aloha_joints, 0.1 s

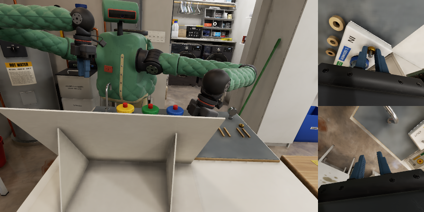R joints 112 26 -85 124 -72 94 -60, 520 50 1111, 11 -4 -99, 35 94 0, 30. L joints -36 89 44 119 101 -81 -27, 599 534 960, 17 -26 -95, 82 57 0, 20. Torso joints 557. Base. Camera 1135 521 1314, -88 -19 -43, -24 97 6
[-0.636, 1.550, 0.765, 2.073, 1.758, -1.407, -0.472, 0.18, 1.952, 0.449, -1.477, 2.166, -1.255, 1.644, -1.051, 0.27, 0.557, 0.000, 0.000, 0.000]

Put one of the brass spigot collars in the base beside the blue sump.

[-0.636, 1.551, 0.765, 2.072, 1.759, -1.408, -0.473, 0.27, 1.952, 0.449, -1.477, 2.166, -1.255, 1.644, -1.051, 0.27, 0.557, 0.000, 0.000, 0.000]
